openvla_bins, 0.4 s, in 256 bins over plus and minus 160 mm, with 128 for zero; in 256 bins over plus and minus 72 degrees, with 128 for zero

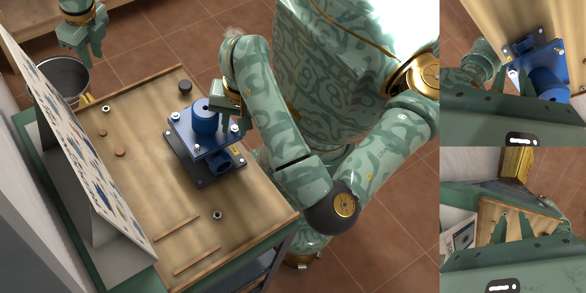R -287 -200 1001, -4 52 85, 45 -75 48, 27. L 32 -39 936, -5 54 84, -98 -17 5, 27. Base. Camera 898, 4 -53 -84

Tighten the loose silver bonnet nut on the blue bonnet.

128 128 128 128 128 128 62 128 128 128 130 100 84 63 128 128 128
